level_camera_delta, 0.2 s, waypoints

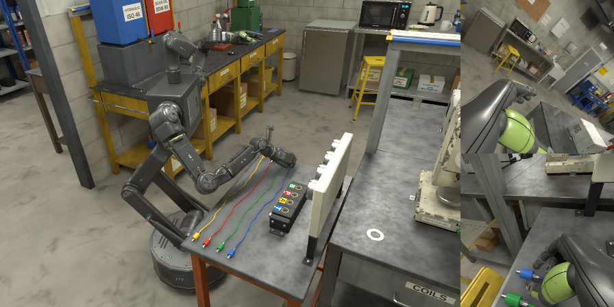R 257 899 1328, 31 75 58, 87 2 -49, 10, tips 15 28 124, 15 64 125, 6 43 74, -10 41 66, -21 39 60. L 129 422 1758, 92 21 -32, -33 -1 -94, 96, tips 15 12 123, 21 -106 124, 4 -106 125, -13 -107 122, -28 -104 102. Base. Camera 947, -2 54 84, 100 3 0

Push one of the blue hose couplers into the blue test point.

R500505499i500500500m500500500r500500500l500500500 L500500500500500500500 B500500500
